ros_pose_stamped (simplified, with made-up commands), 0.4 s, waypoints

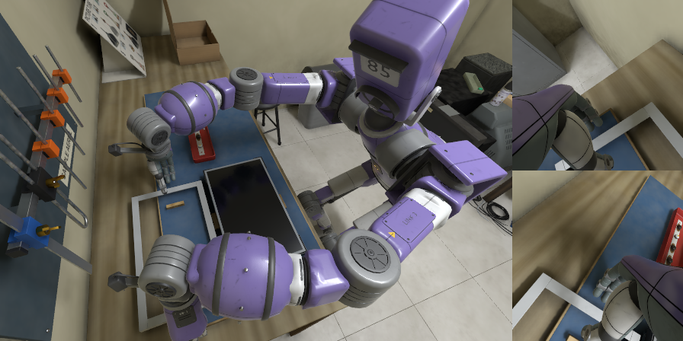R 707 -128 64, 3 43 -90, 1 -90 -43, 44, tips 15 17 124, 21 76 125, 4 76 125, -13 76 122. L 708 207 65, 3 -43 -90, -2 -90 43, 44, tips 15 -17 124, 21 -76 125, 4 -76 125, -12 -77 121. Base. Camera 620 340 660, -24 -57 -78, -94 34 4
right_pose: {position: {x: 0.7070, y: -0.1284, z: 0.0641}, orientation: {x: -0.976, y: 0.000, z: -0.015, w: 0.218}}
right_gripper: {position: 0.0440}
right_thumb: {thumb_x: 0.0153, thumb_y: 0.0171, thumb_z: 0.1244}
right_index: {index_x: 0.0210, index_y: 0.0763, index_z: 0.1253}
right_middle: {middle_x: 0.0040, middle_y: 0.0758, middle_z: 0.1253}
right_ring: {ring_x: -0.0125, ring_y: 0.0764, ring_z: 0.1218}
left_pose: {position: {x: 0.7082, y: 0.2069, z: 0.0650}, orientation: {x: 0.976, y: -0.007, z: 0.017, w: 0.219}}
left_gripper: {position: 0.0443}
left_thumb: {thumb_x: 0.0149, thumb_y: -0.0171, thumb_z: 0.1244}
left_index: {index_x: 0.0212, index_y: -0.0762, index_z: 0.1254}
left_middle: {middle_x: 0.0040, middle_y: -0.0765, middle_z: 0.1252}
left_ring: {ring_x: -0.0122, ring_y: -0.0770, ring_z: 0.1212}
base: {forward: 0.0000, left: 0.0000, turn_left: 0.000}

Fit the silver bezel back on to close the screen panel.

right_pose: {position: {x: 0.7092, y: -0.1205, z: 0.0438}, orientation: {x: -0.976, y: 0.000, z: -0.019, w: 0.218}}
right_gripper: {position: 0.0439}
right_thumb: {thumb_x: 0.0154, thumb_y: 0.0169, thumb_z: 0.1243}
right_index: {index_x: 0.0210, index_y: 0.0764, index_z: 0.1253}
right_ring: {ring_x: -0.0125, ring_y: 0.0759, ring_z: 0.1217}
left_pose: {position: {x: 0.7106, y: 0.1994, z: 0.0444}, orientation: {x: 0.976, y: -0.008, z: 0.021, w: 0.218}}
left_gripper: {position: 0.0438}
left_thumb: {thumb_x: 0.0149, thumb_y: -0.0166, thumb_z: 0.1248}
left_index: {index_x: 0.0210, index_y: -0.0758, index_z: 0.1254}
left_middle: {middle_x: 0.0041, middle_y: -0.0763, middle_z: 0.1249}
left_ring: {ring_x: -0.0122, ring_y: -0.0771, ring_z: 0.1212}
base: {forward: 0.0001, left: 0.0000, turn_left: 0.000}
